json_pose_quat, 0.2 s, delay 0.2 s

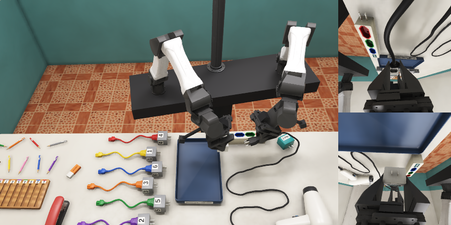R 446 -102 98, 7 64 -77, -98 19 7, 50. L 462 42 116, -2 -58 -82, 100 4 -5, 26. Camera 1106 -318 1028, -68 4 -73, 14 99 -8
{"right": {"position": [0.446, -0.102, 0.098], "rotation": [0.240, -0.588, 0.734, 0.240], "gripper": 0.050}, "left": {"position": [0.462, 0.042, 0.116], "rotation": [0.201, 0.656, 0.692, -0.225], "gripper": 0.026}}

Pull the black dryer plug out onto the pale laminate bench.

{"right": {"position": [0.436, -0.153, 0.078], "rotation": [0.173, -0.557, 0.788, 0.196], "gripper": 0.040}, "left": {"position": [0.472, 0.104, 0.105], "rotation": [0.154, 0.627, 0.746, -0.167], "gripper": 0.016}}
